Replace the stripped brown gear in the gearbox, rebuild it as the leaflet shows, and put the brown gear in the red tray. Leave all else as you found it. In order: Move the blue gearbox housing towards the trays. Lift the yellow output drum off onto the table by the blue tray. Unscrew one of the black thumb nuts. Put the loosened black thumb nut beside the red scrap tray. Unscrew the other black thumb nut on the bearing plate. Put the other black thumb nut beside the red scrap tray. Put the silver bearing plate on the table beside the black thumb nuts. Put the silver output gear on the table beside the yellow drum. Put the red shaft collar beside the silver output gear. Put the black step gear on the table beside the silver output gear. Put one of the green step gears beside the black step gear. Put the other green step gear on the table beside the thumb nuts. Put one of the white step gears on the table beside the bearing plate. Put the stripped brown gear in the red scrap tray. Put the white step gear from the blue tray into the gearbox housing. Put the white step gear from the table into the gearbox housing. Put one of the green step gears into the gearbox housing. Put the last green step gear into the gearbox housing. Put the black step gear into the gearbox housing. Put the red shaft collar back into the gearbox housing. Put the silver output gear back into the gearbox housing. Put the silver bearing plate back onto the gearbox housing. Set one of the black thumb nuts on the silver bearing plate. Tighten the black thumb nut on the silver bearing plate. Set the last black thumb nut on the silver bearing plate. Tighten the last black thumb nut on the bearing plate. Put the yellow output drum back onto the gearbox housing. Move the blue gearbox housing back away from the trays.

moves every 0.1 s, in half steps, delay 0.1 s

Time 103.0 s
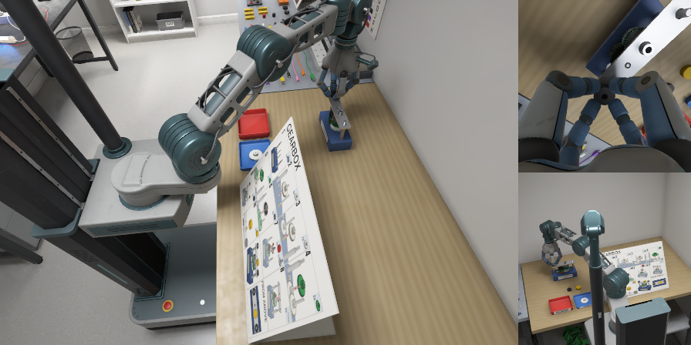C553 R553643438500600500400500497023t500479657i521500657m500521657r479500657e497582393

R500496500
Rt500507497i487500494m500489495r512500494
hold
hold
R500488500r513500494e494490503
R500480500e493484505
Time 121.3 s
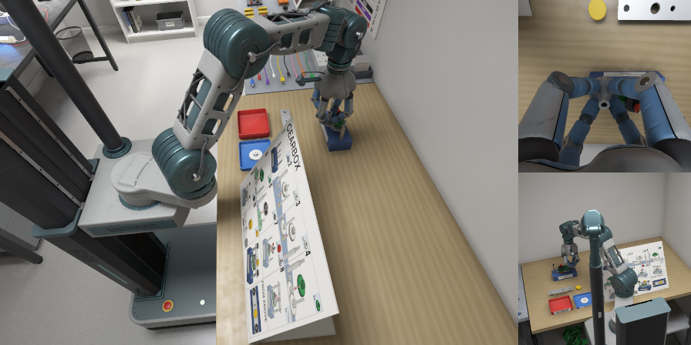C553 R542644408501600500564499577023t500479658i521500658m500520658r479500658e485564370

R461578456
R470590463
R479586474
R488574483
R495552493500498500500
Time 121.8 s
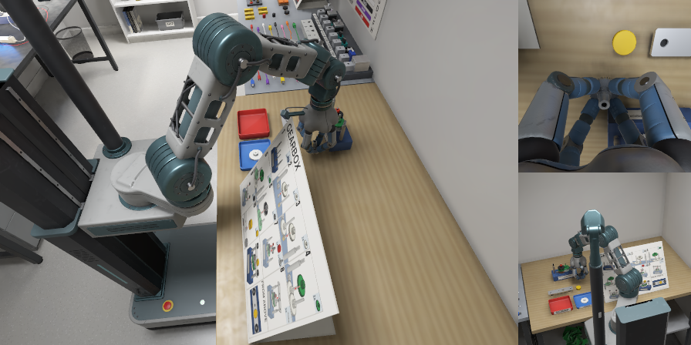C553 R534663399500600500564500576023t500479658i521500658m500520658r479500658e482563363

R498530496t500509496m500488494
Rt500506497i491500496m500492496r509500496
R500502500t500501498i499500498m500499498r502500498
Rt500497500i504500500m500504500r497500500
Rt500496500i505500500m500505500r496500500
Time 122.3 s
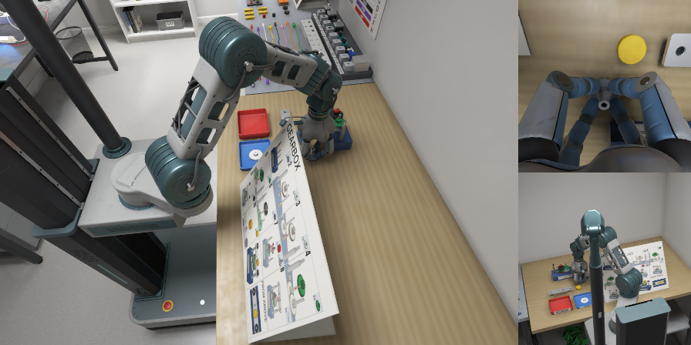C553 R533671398500600500564500577024t500478657i521500657m500520657r479500657e484565365

Rr495500500
Ri502500500r498500500
hold
hold
R500486500
R500474500
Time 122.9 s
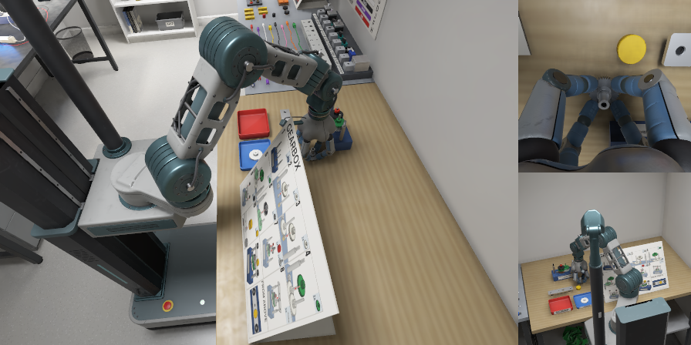C553 R533670398500600500564500577032t500474658i525500657m500525658r475500657e484565365

R500468500t500501500
R500468500m500499500
R502462504t500504499i495500498m500494498r505500498
R505454507t500502500i498500500m500497500r502500500
R512436517t500503499i496500499m500496499r504500499
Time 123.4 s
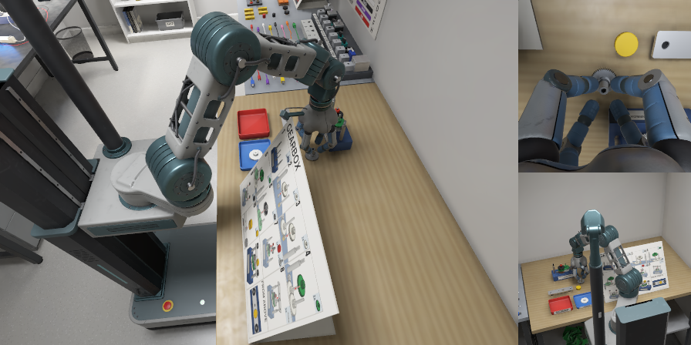C553 R533662398500600500564500577029t500476657i524500657m500524657r476500657e481562363

R521422526t500500501i500500501m500501501r500500501
R526416535t500502499i497500499m500497499r503500499
R531424541t500500501i501500501m500501501r499500501e513510525
R541448554
R550474565
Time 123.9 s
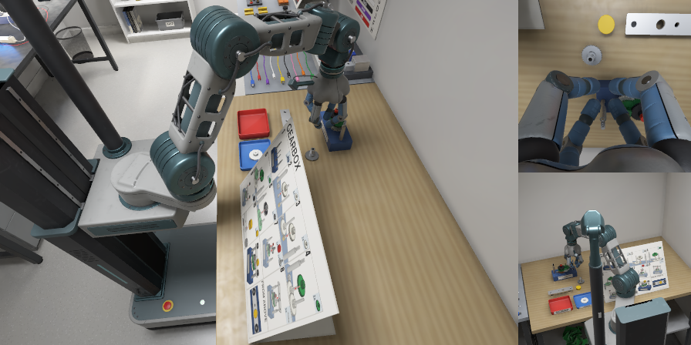C553 R540641406500600500564500577024t500478657i521500657m500521657r479500657e481561366

R557492576m500501500
R555500578
R546504563
R534504546
R519502524
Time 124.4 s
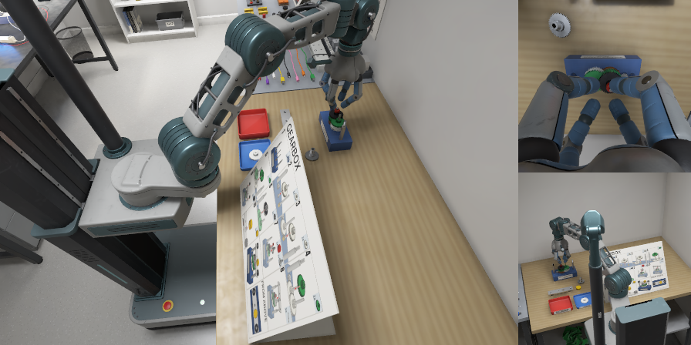C553 R553639424499600500564501577026t500478658i522500658m500522657r478500657e493571382

hold
hold
hold
R500516500
R502534500
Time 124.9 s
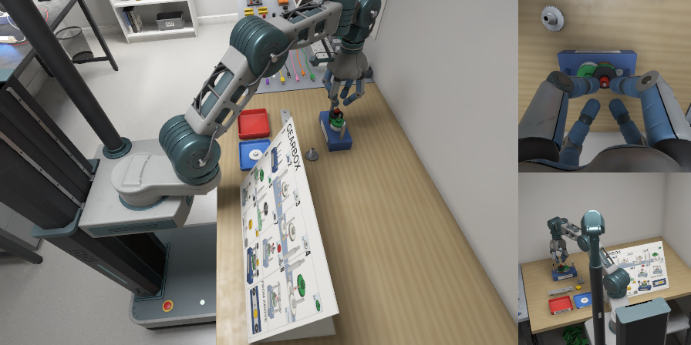C553 R555640426500600500564500577026t500478658i522500658m500522657r478500657e495574386

R502544500
R500544500
R498532500
R500520500
hold
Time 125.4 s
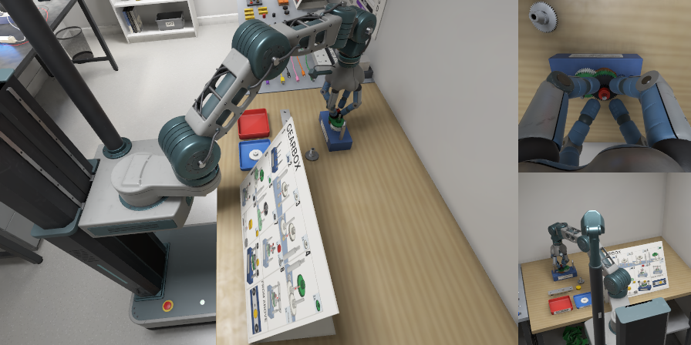C553 R555650426500600500564500577026t500478658i522500658m500522657r478500657e495576386

hold
hold
Rt500506499i495500500m500495500r505500500
hold
Rt500506500i495500500m500495500r505500500
Rt500505500i494500500m500495500r505500500
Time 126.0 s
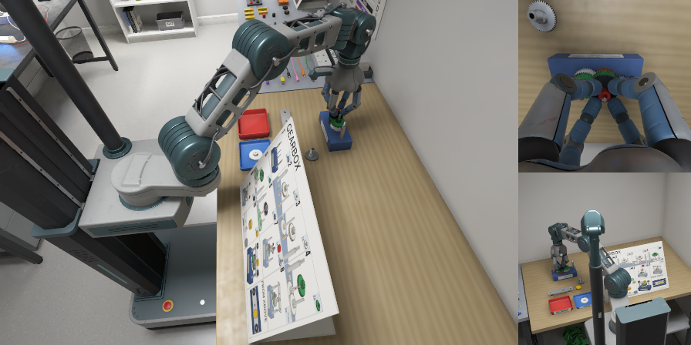C553 R555650426500600500564500577017t500483657i519500658m500518657r481500657e496576386

Rt500499500i495500500m500495500r505500500
Ri499500499m500495500r505500500
Rt500504499i496500498m500498499r502500499
Rt500507498i492500496m500494496r506500496
Rt500506498i493500497m500496497r504500497
Rm500495497r505500497
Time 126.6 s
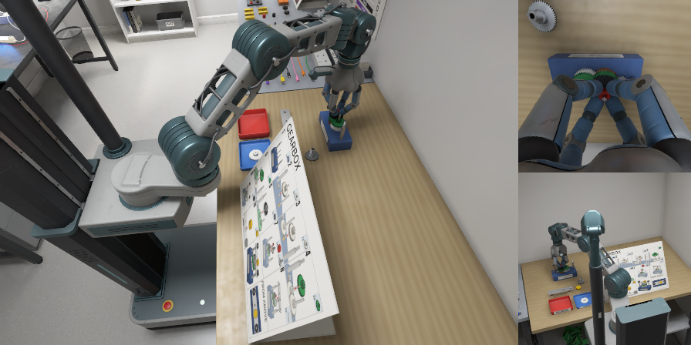C553 R555650426500600500564500577012t500484658i516500658m500515658r485500658e496576386

hold
R500500500
hold
R500496500
R500486500
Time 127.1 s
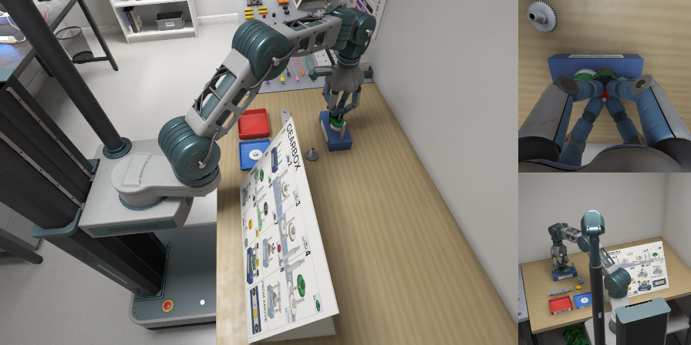C553 R555650426500600500564500577012t500485658i516500658m500515657r485500657e496576386

R500476500
R500468500i494501497r504501498
R500472500
hold
Ri494501497r504501498
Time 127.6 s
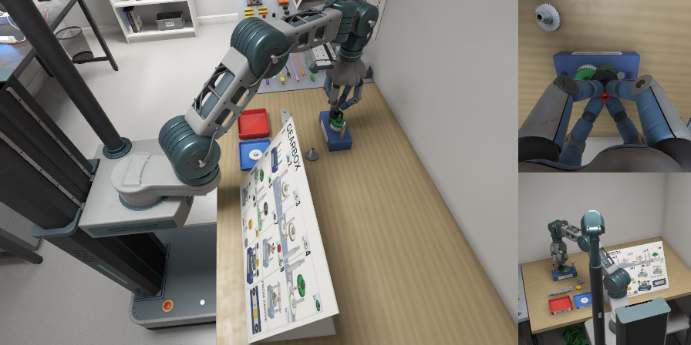C553 R555644426500600500564500577012t500485658i516500658m500515657r485500657e495574386

Ri494501497r504501498
Ri494501498r505501498
R493500491i494502498r505502498
R481500476i494502498m499495498r505502498
R467498456i494502497m499495498r504502498
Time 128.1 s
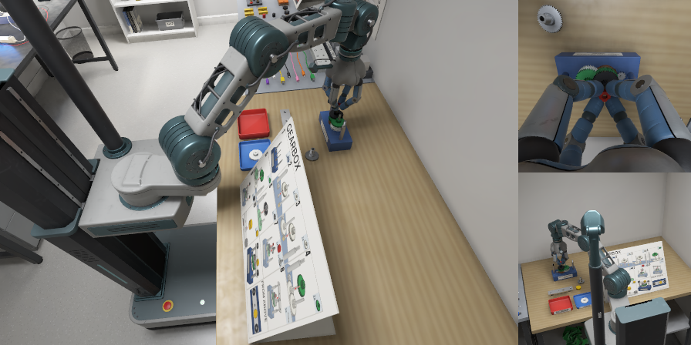C553 R554644425500600500564500577012t500485658i516500658m500515657r485500657e494574385

R452496437i494502497m499495498r504502498
R447500426i494502497m499495497r504502498
R447506424i494502497m499494497r505502498e457466428
R460526432t500505498i493502497m499494497r506502498
R477550440i493502496m499494497r506502497
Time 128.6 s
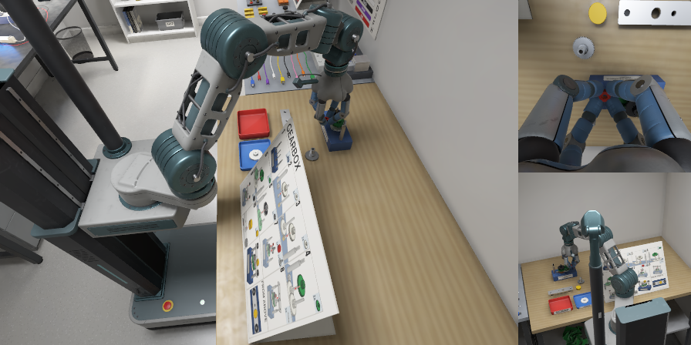C553 R541645408501600500564500577012t500485658i516500658m500515657r485500657e484564370

R491560455i494502497m499495498r505502498
R498552468t500504498i494502497m499496498r504502498
R500534480i494502497m499496498r505502498
R501516490i494502498m499495498r505502498
Ri494502498m499495498r505502498
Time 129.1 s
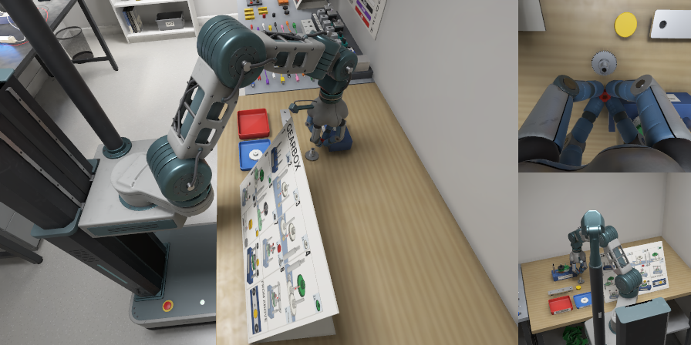C553 R539657398500600500564500577012t500485658i516500658m500516657r485500657e483563363

R500500500i494502498m499495498r505502498
Ri494502497m499495497r505502497
R492502501i494502497m499495498r505502498
R478506499i494502497m499495498r505502498
R469514496i494502497m499495498r504502498
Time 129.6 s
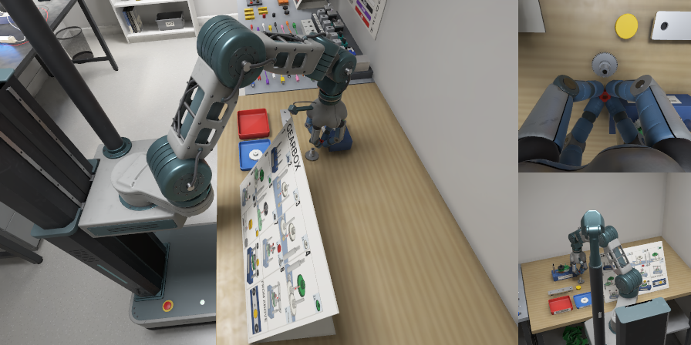C553 R538658398500600500564500577012t500485658i516500658m500516657r485500657e483563363

R471526495i494502497m499495497r505502497
R482530498i494502497m499495497r505502497
R492524499i494502498m499495498r505502498
R498512500t500502499i497501499m499498499r502501499
Rt500501500i499500500m500500501r500500501
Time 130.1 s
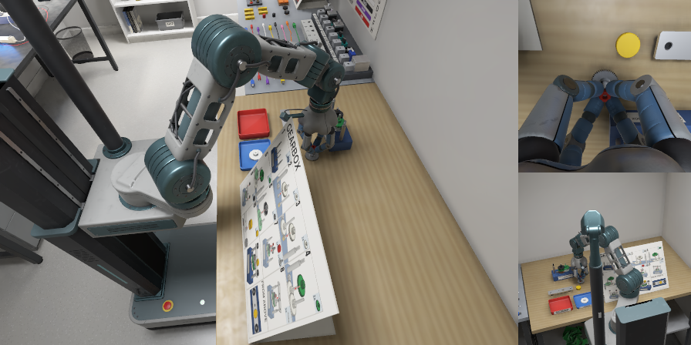C553 R533664397500600500564500577012t500485658i516500658m500515657r485500657e481563363

Rt500498500i502500500m500502500r498500500
Rt500496500i504500500m500504500r496500500
R500502500t500493499i507500499m500507499r493500499
Rt500494500m500505500
Ri503500499r497500500
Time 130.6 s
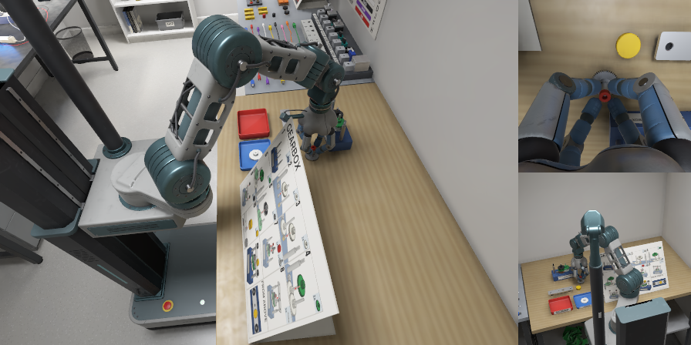C553 R533664397500600500564500577020t500481657i520500658m500519657r481500657e481563363

Rt500499500i501500500
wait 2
R500490500
R500480500t500498500i502500500m500503500r497500500
R502468502
R505456507t500498500
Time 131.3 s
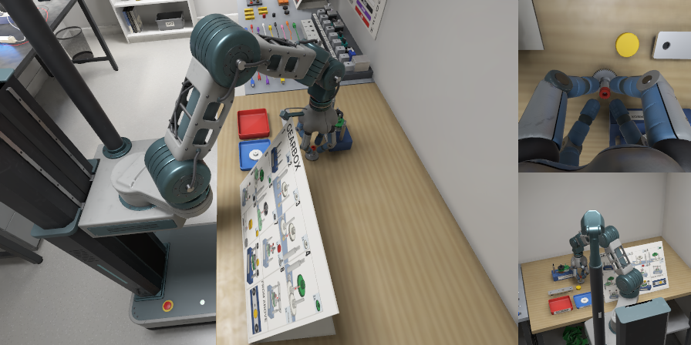C553 R533661397500600500564500577028t500476657i524500658m500523657r477500657e481562362

R514438518
R521424528
R526422537
R533432544
R543454555
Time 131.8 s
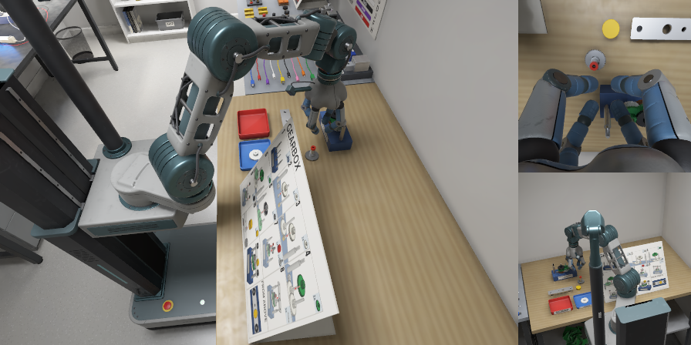C553 R538644404500600500564500577031t500475657i525500658m500525657r475500657e480560364

R550478567
R555496574
R555502574
R545504561
R531504545
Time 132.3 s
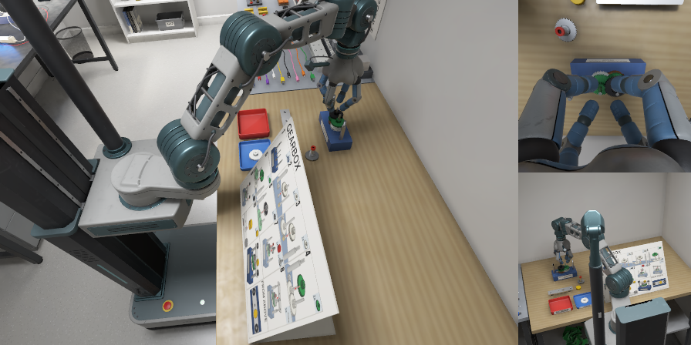C553 R551639421499600500564501577031t500475657i525500658m500525657r475500657e491569380

R517502522
hold
hold
hold
R500518502
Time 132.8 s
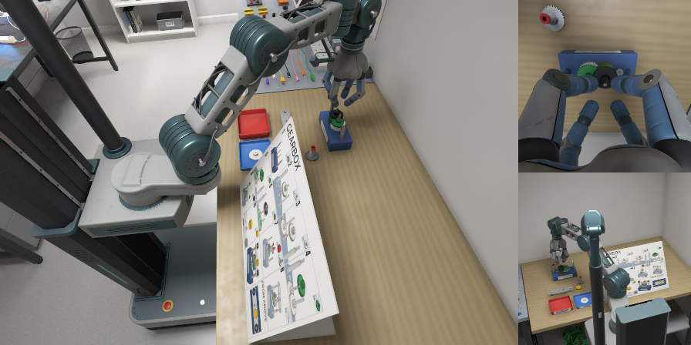C553 R555640426500600500564500577031t500475657i525500658m500525657r475500657e495574386

R500538502
R502550500
R502550498
R500540500e505514495
R498524500
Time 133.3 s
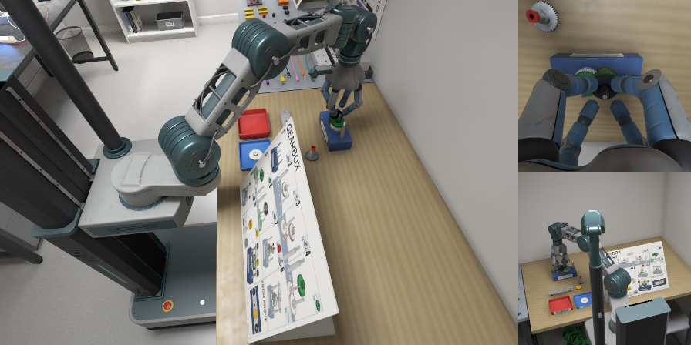C553 R555650426500600500564500577031t500475657i525500658m500525657r475500657e496575386

R500510498
hold
hold
R500500500t500505500i495500500m500495500r505500500
hold
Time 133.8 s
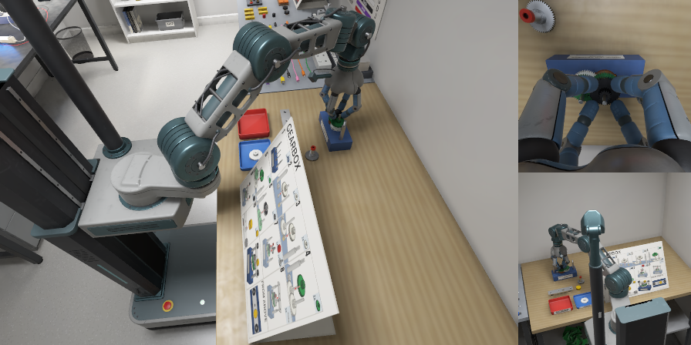C553 R555652426500600500564500577031t500475657i525500658m500525657r475500657e496577385

Ri495500500m500495500r505500500
Rt500502500i494500500m500495500r505500500
Rt500499500i499500500m500498500r505500500
Rt500503499i495500498m500496498r504500498
Rt500506497i490500495m500491495r509500495
Rt500509496i486500493m500487493r513500493
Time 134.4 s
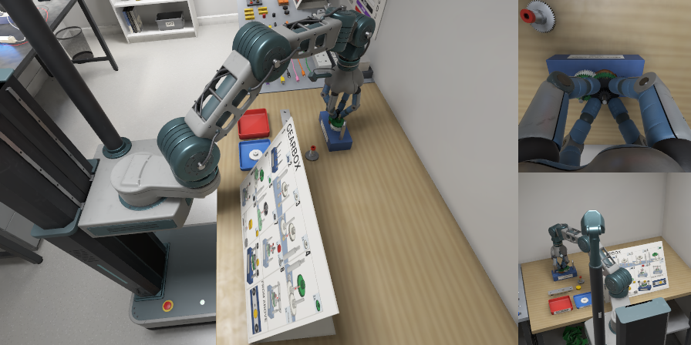C553 R555652426500600500564500577023t500479658i521500658m500521658r480500658e496576385

hold
hold
R500488500
R500472500
R500456500
R500454500
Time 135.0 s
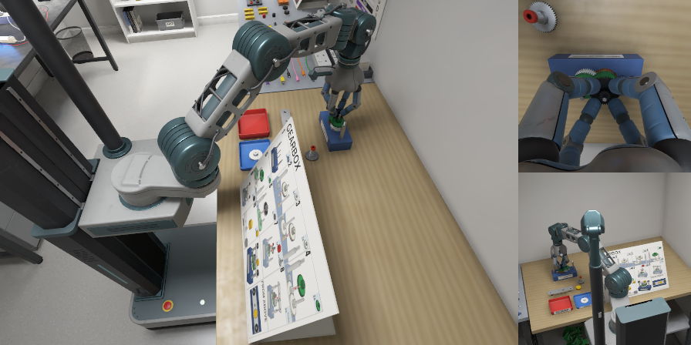C553 R555649426500600500564500577023t500479657i521500658m500521658r479500658e496576385

R500470500
hold
hold
hold
R480500488
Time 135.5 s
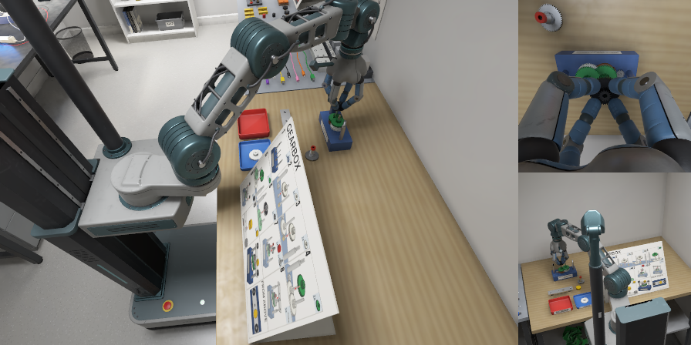C553 R555643426500600500564500577023t500479657i521500658m500521658r479500658e495574385

R459498477
R439498461
R428504456
R431528460
R444554466
